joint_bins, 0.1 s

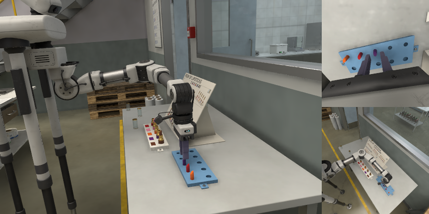R joints -4 97 98 88 82 82 97, 674 -362 56, 0 0 -100, 0 100 0, 28. Torso joints 651. Base. Camera 479 -1170 459, 14 95 -26, 98 -17 -7

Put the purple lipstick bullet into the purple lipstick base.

128 126 129 128 129 127 128 65 128 128 128 128
